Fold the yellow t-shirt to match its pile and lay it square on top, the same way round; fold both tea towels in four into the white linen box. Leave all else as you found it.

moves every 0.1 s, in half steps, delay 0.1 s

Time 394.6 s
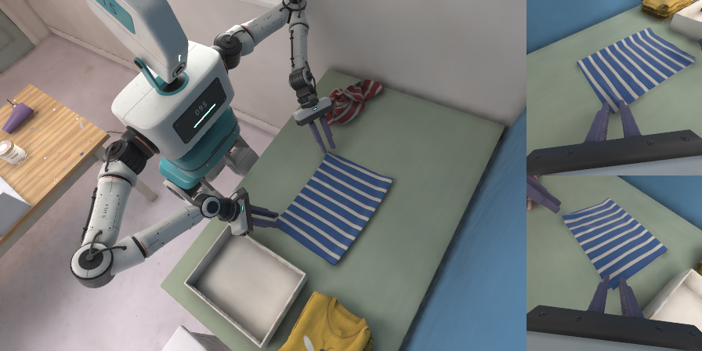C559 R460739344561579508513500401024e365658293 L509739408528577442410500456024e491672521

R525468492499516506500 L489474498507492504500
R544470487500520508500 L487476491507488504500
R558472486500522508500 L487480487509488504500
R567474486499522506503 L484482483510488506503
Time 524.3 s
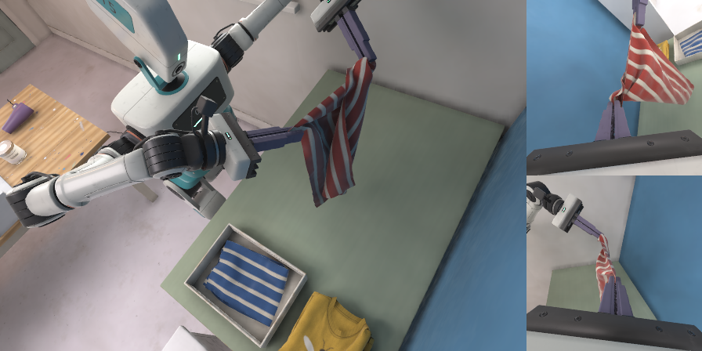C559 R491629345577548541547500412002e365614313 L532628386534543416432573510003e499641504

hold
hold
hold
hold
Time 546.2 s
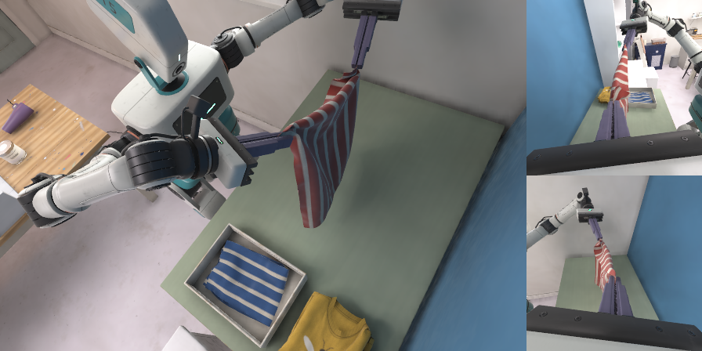C559 R485625339567557548558500419002e371615312 L527638395466540415407499537002e506655495

hold
hold
hold
hold
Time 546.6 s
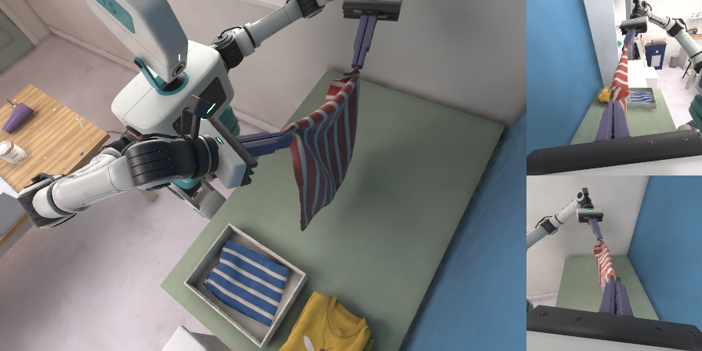C559 R485625339567557548558500419002e371615312 L527638395466540415407499537002e506655495

hold
hold
hold
hold
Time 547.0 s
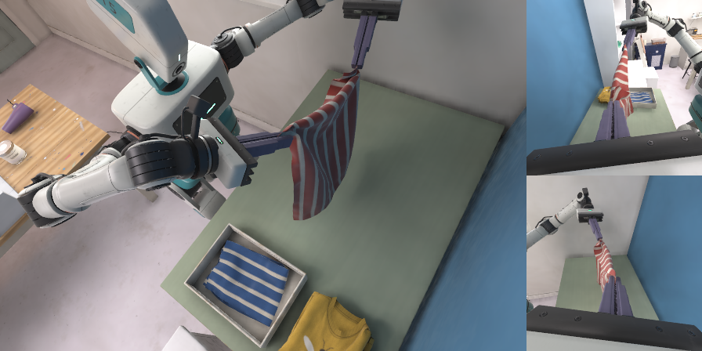C559 R485625339567557548558500419002e371615312 L527638395466540415407499537002e506655495

hold
hold
hold
hold
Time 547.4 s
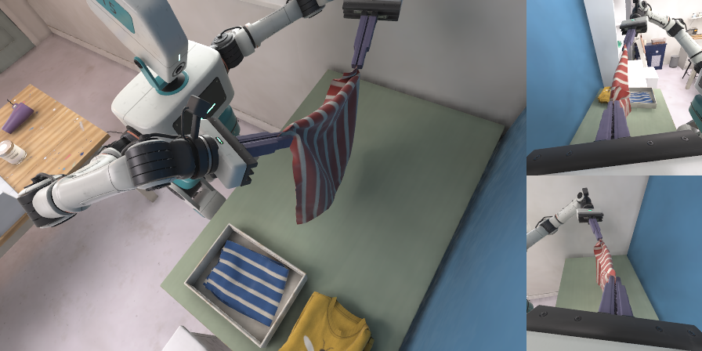C559 R485625339567557548558500419002e371615312 L527638395466540415407499537002e506655495

hold
hold
hold
hold
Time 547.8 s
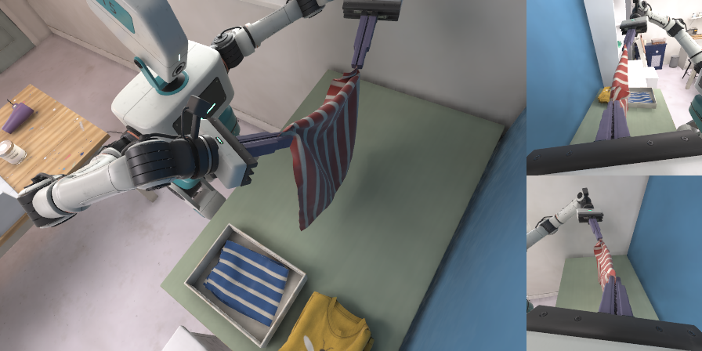C559 R485625339567557548558500419002e371615312 L527638395466540415407499537002e506655495

hold
hold
hold
hold
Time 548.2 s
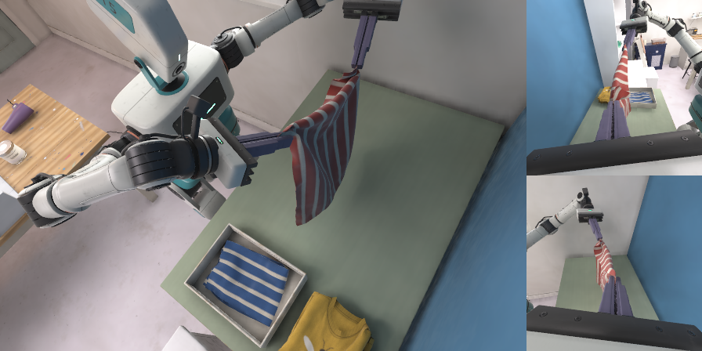C559 R485625339567557548558500419002e371615312 L527638395466540415407499537002e506655495

hold
hold
hold
hold
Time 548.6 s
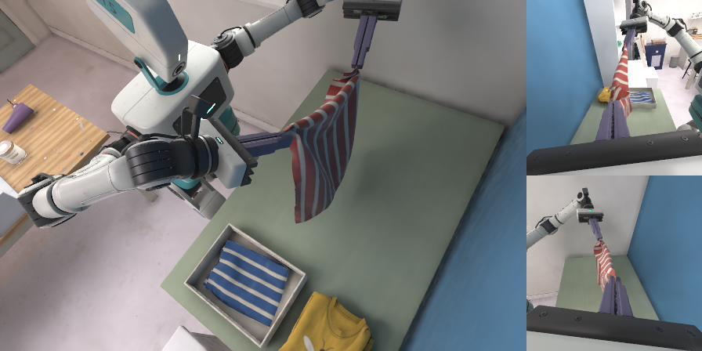C559 R485625339567557548558500419002e371615312 L527638395466540415407499537002e506655495

hold
hold
hold
hold
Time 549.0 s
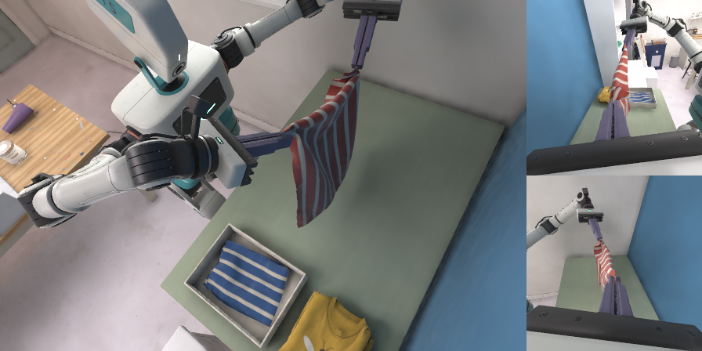C559 R485625339567557548558500419002e371615312 L527638395466540415407499537002e506655495

hold
hold
hold
hold
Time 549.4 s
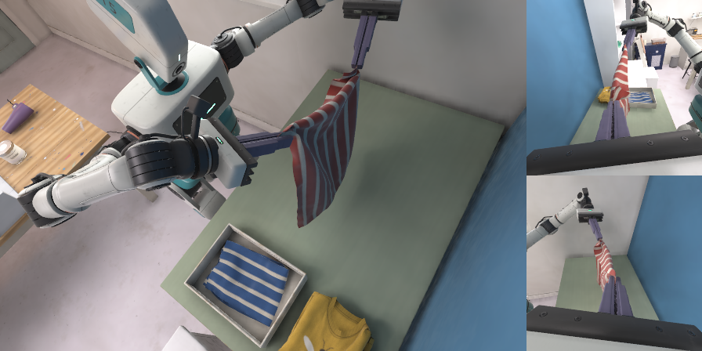C559 R485625339567557548558500419002e371615312 L527638395466540415407499537002e506655495

hold
hold
hold
hold
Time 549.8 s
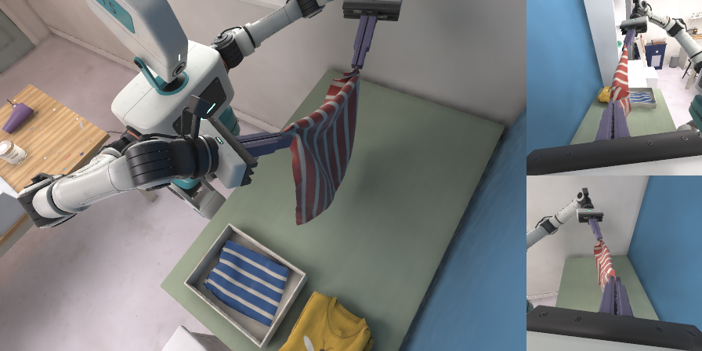C559 R485625339567557548558500419002e371615312 L527638395466540415407499537002e506655495

hold
R492504502498502500500 L493502504500498500500
R483508506499502502500 L485504508500496500500
R474510510499504502500e467494502 L477506514500494500500
R468514512499506502500 L471510517500494500500
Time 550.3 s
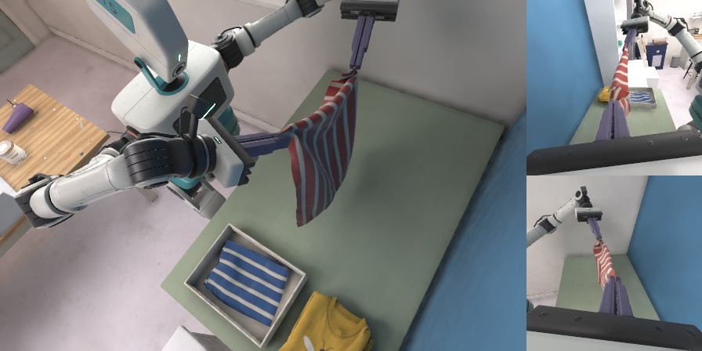C559 R483626340567558546557500418002e366614312 L525639396468541414406500535002e505656500

R464516515499506504500 L467512518500494500500
R466518514499504504500e467512491 L467512516500494500500
R466518512497504505500e469514491 L469512518500492500500
R466518512499506504500e469514491 L469510518500492500500
